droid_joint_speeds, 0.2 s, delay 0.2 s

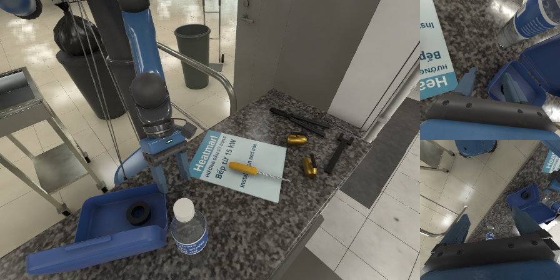R joints -30 109 6 0 -115 30, 631 98 1407, 0 0 -100, 0 100 0, 94. L joints 20 39 93 -2 -103 -149, 667 435 1108, 44 19 -88, 73 -64 23, 60. Torso joints 712. Camera 940 556 1538, -69 -7 -72, -6 100 -3

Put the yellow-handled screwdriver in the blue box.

[0.00, 0.00, 0.00, 0.00, 0.00, 0.00, 0.00, 0.34, 0.11, -0.24, -0.15, -0.11, 0.01, 0.47, 0.000]
